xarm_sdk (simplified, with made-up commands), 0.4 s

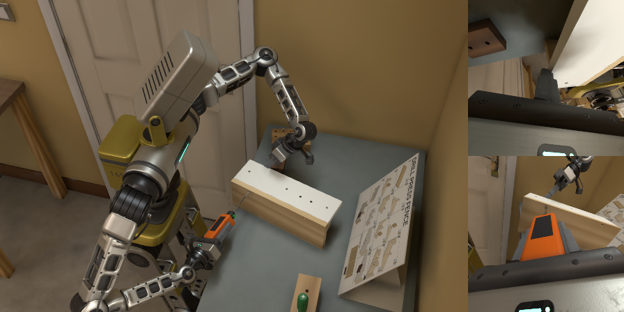R 221 -29 119, 26 96 1, 83 -23 51, 42. L 301 251 133, -55 -10 -83, -27 -92 29, 0. Base. Camera 607 -903 1445, -24 64 -73, 95 30 -5
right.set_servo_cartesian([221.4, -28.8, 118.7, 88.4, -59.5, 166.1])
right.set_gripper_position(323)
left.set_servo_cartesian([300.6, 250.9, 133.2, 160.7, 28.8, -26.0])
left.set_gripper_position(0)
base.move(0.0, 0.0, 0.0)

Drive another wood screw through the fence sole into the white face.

right.set_servo_cartesian([225.1, -17.3, 119.8, 89.2, -60.0, 164.9])
right.set_gripper_position(245)
left.set_servo_cartesian([295.4, 236.3, 132.8, 157.4, 28.1, -26.7])
left.set_gripper_position(3)
